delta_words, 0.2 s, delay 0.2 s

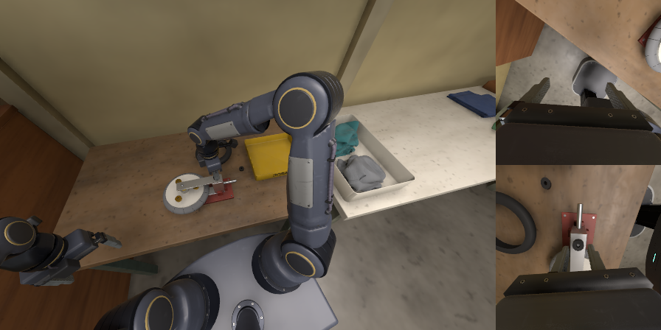R -131 554 371, 0 100 0, 38 0 -93, 36. L -418 517 57, 0 100 0, 73 0 68, 110. Base. Camera 1508, 0 80 59, 100 0 0

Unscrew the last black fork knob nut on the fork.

R left 1 down 23 L right 0
